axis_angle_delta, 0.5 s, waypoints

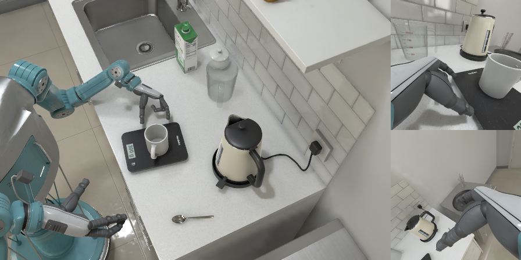R 517 -99 1358, 23 83 -50, 91 -37 -20, 96, tips 15 -12 123, 21 106 124, 4 106 125. L 405 396 954, 39 -65 -65, -88 -47 -6, 58, tips 15 5 125, 16 -92 125, 6 -43 74. Camera 825 -370 2197, -18 52 -84, 94 33 0

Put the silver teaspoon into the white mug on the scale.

right position: 0.0 -0.1 -0.1
left position: 1.6 -1.6 7.0; rotation: 0.65 -0.20 -0.74 18.3; gripper: 2.7; thumb: 0.1 -2.1 -1.8; index: 0.1 2.2 -1.8; middle: 0.0 0.0 0.0
